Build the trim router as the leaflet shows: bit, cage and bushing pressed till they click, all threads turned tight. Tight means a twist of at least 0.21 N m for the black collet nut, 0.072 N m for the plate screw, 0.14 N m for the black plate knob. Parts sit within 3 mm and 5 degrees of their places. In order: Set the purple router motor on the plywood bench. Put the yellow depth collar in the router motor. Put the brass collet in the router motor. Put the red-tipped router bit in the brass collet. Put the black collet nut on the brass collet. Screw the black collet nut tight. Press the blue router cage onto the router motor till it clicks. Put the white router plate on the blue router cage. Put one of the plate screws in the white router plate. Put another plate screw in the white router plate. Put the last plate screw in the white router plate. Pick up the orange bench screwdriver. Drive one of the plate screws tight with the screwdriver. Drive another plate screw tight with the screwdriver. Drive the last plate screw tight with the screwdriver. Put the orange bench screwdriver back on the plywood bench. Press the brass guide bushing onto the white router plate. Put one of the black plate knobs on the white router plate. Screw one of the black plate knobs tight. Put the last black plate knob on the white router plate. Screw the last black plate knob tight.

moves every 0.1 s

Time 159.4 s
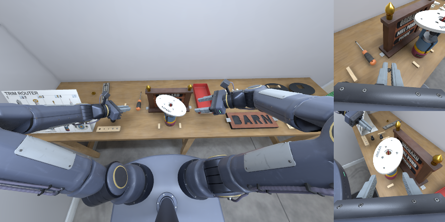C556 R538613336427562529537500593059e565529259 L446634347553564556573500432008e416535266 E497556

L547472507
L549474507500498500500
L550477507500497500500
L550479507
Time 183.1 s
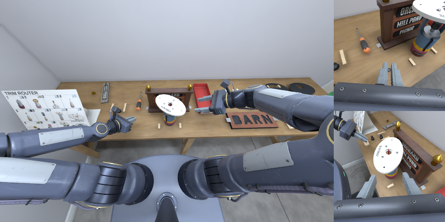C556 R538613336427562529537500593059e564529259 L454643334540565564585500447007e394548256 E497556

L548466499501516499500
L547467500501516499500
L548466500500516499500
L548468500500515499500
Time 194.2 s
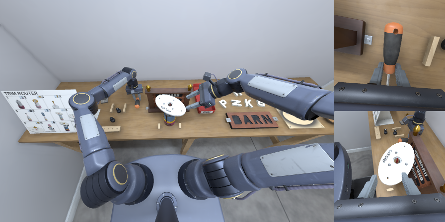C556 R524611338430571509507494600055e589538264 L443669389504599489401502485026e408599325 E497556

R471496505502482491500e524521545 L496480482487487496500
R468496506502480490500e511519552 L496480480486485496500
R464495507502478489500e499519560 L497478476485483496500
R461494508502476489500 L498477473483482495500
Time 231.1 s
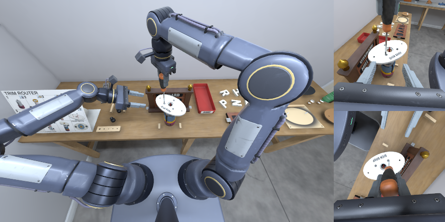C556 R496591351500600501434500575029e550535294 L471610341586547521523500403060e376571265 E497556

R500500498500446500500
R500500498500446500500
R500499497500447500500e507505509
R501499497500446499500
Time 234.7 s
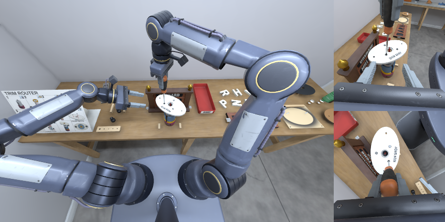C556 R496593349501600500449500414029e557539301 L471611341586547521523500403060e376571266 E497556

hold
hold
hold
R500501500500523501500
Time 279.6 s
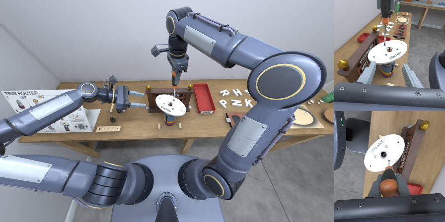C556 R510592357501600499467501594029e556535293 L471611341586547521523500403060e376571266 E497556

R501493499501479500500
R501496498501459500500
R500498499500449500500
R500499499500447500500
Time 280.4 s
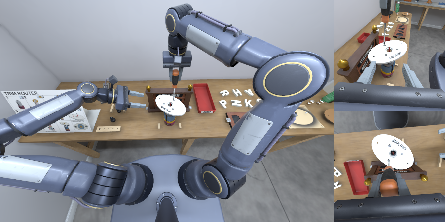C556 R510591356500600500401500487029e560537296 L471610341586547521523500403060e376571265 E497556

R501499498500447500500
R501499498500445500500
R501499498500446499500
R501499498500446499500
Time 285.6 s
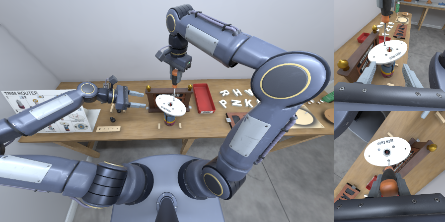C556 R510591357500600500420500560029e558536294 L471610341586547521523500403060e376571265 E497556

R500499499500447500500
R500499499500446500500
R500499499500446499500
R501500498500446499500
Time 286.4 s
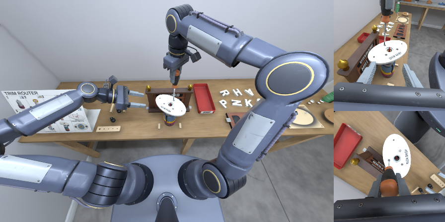C556 R510591356500600500440500420029e562538297 L471611341586547521523500403060e376571265 E497556

R501499498500446500500
R501499498501446500500
R502499498501447500500
R502499498500446499500
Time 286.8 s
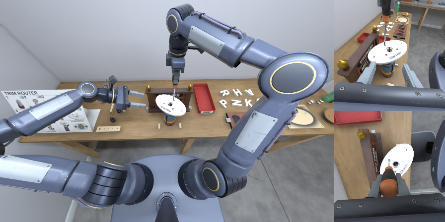C556 R510591356500600500513500401029e565540300 L471610341586547521523500403060e376571265 E497556

R502500499500446499500
R501500499500445500500
R502499499500446500500
R502499499500447500500e507508510
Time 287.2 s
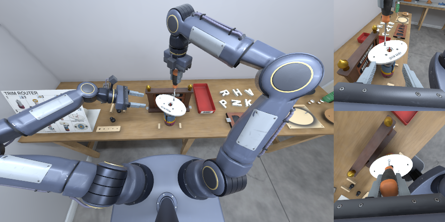C556 R510591356500600500580500440029e567542303 L471610341586547521523500403060e376571265 E497556

R502499499501445500500
R501500499501446500500
R501500499500446500500
R501501500500449499500
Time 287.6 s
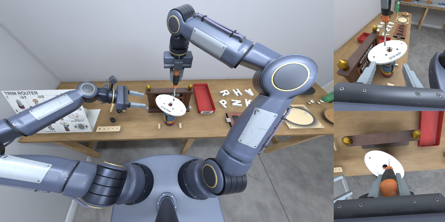C556 R511591356500600500599500513029e570545306 L471610341586547521523500403060e376571265 E497556

R501503500500468500500
R501505498500491500500
R501504498500520500500
R501502498500542500500
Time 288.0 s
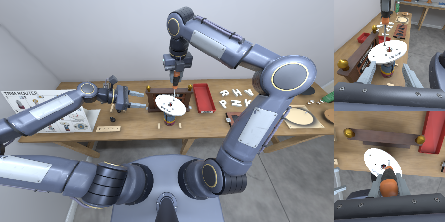C556 R511593356500600500599500513029e571546307 L471610341586547521523500403060e376571265 E497556

R500501498500552500500
R500501498500555500500e495495494
R500501499500555501500
R500501499500556501500
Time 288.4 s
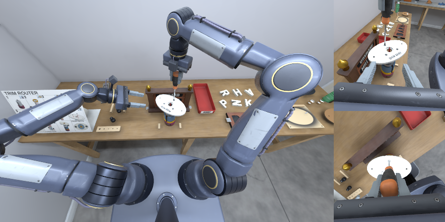C556 R511593356500600500579500439029e569543304 L471610341586547521523500403060e376571265 E497556

R499501499500556501500
R499501499500554501500
R499501499500555501500
R499501500500556501500
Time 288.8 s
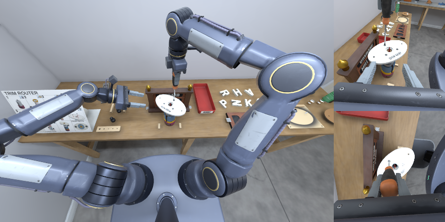C556 R510593356501600500513500401029e566541301 L471610341586547521523500403060e376571266 E497556

R499501500500555501500
R500501500500554501500
R500501500501555501500
R500501500501556501500
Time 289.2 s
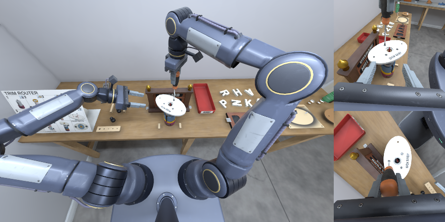C556 R510593356501600500439500420029e563539298 L471610341586547521523500403060e376571266 E497556

R500501500501554501500
R500501500501555501500
R500501500501556501500
R501501501501555501500e497498497
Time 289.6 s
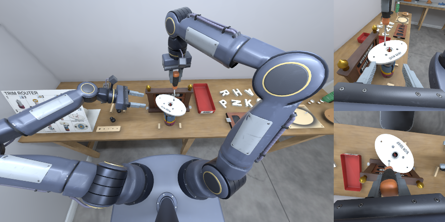C556 R510593356501600500401501486029e560537296 L471610341586547521523500403060e376571266 E497556

R501501501501555501500
R501501501501556501500
R501501500501556501500
R501501500501556501500
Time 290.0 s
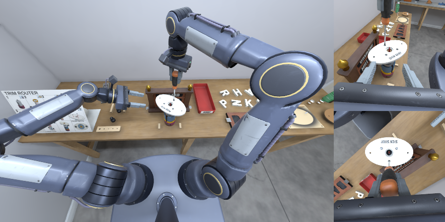C556 R510593357500600499420501560029e558536295 L471610341586547521523500403060e376571266 E497556

R501501500501556500500
R501501500501552500500
R502501500501534500500
R502501499501513501500
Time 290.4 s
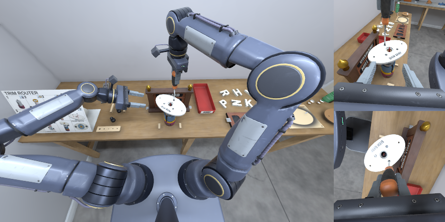C556 R510593357500600499467501594029e556535293 L471610341586547521523500403060e376571266 E497556

hold
R501501500501501500500
hold
hold
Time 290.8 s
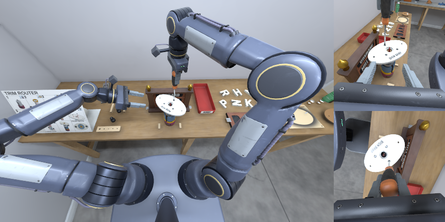C556 R510593357500600499468501595029e556535293 L471610341586547521523500403060e376571266 E497556

R501497499
R501494499501497500500
R501493499501479500500
R500496499501458500500
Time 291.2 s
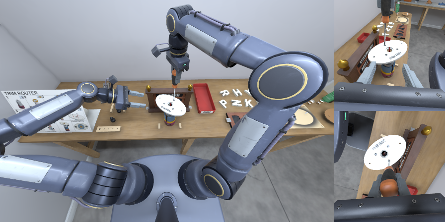C556 R510591357500600500449500586029e556535293 L471610341586547521523500403060e376571265 E497556

R500498499500448500500
R500499499500447500500
R500499499500446500500
R501500498500446500500
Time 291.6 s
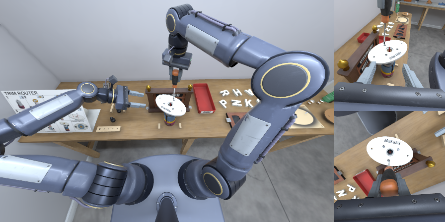C556 R510591357500600500403500526029e558536294 L471610341586547521523500403060e376571265 E497556

R501500498500446500500
R500500498500445499500
R500499498500447499500e508505508
R501499498500447500500
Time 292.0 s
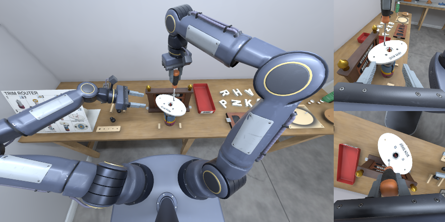C556 R510591356500600500414500450029e561538297 L471611341586547521523500403060e376571265 E497556

R502499498500446500500
R501499498500446500500
R501499498500445500500
R502499498500445500500
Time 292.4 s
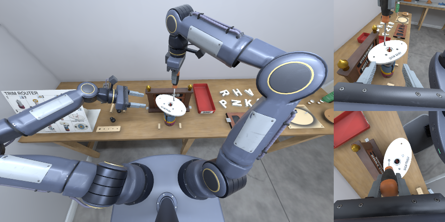C556 R510591356500600500475500403029e564539299 L471611341586547521523500403060e376571265 E497556

R502500498501446500500
R501500498501446500500
R501499498500446500500
R502499499500446499500
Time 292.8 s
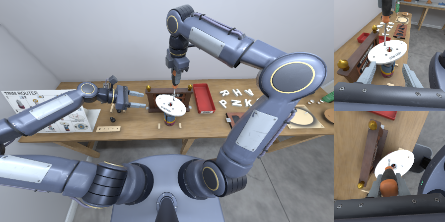C556 R510591356500600500550500413029e566541301 L471611341586547521523500403060e376571265 E497556

R502499499500445499500
R502499499500445500500e507509510
R501499499500446500500
R502500500500446500500
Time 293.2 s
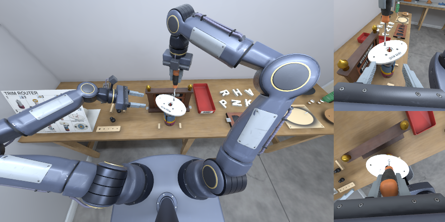C556 R510591356500600500597500475029e569544305 L471610341586547521523500403060e376571265 E497556

R501500499500447500500
R501501499500450500500
R501503499500468500500
R501505499500490500500
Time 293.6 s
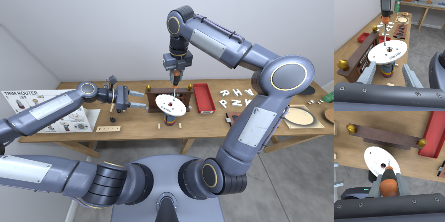C556 R511592356500600500595500531029e571547307 L471610341586547521523500403060e376571265 E497556

R501504499500519500500
R501502498500542500500
R500501498500552500500
R500501498500555500500
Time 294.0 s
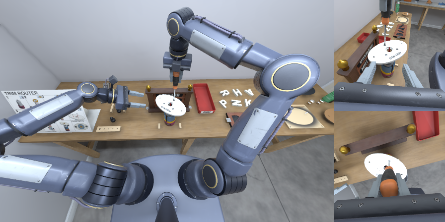C556 R510593356500600500597500475029e570545305 L471610341586547521523500403060e376571265 E497556

R500501498500555500500
R500501498500555501500e496495495
R500501499500555501500
R499501499500556501500
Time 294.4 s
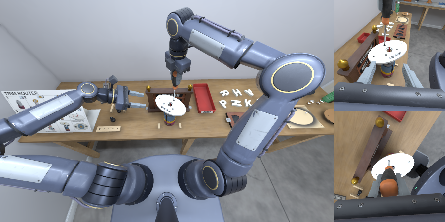C556 R510593356500600500550500414029e567542302 L471611341586547521523500403060e376571265 E497556

R499501499500555501500
R499501499500555501500
R499501500500555501500
R499501500500555501500
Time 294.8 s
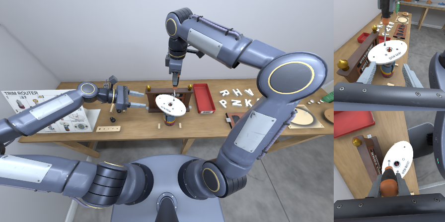C556 R510593356501600500474500403029e564540300 L471611341586547521523500403060e376571266 E497556

R500501500500554501500
R500501500501555501500
R500501500501555501500
R500501500501555501500
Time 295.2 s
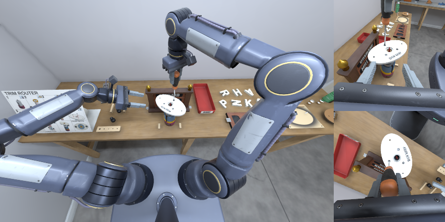C556 R510593356501600500414501450029e561538297 L471611341586547521523500403060e376571266 E497556

R500501501501556501500
R501501501501555501500
R501501500501554501500
R501501500501555501500
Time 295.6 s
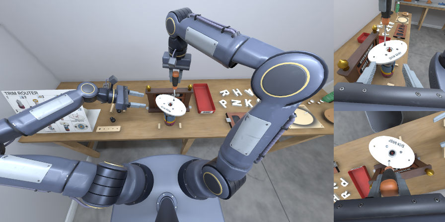C556 R510593357501600499403501525029e559537295 L471611341586547521523500403060e376571266 E497556

R501501500501554501500e497498497
R501501500501555501500
R501501500501555501500
R501501500501553500500
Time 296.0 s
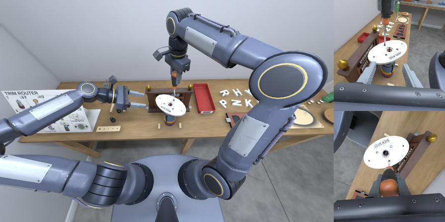C556 R510593357500600499449501586029e557536294 L471611341586547521523500403060e376571266 E497556

R501501500501533500500
R501501500501513500500
hold
hold
R501497499
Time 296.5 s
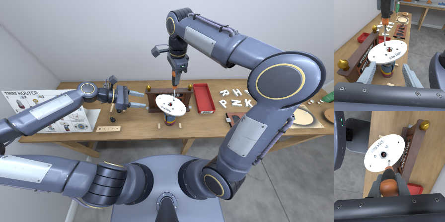C556 R510593357500600499468501595029e556535293 L471611341586547521523500403060e376571266 E497556

R501494499501497500500
R501493499501479500500
R500496499501459500500
R500498499500447500500
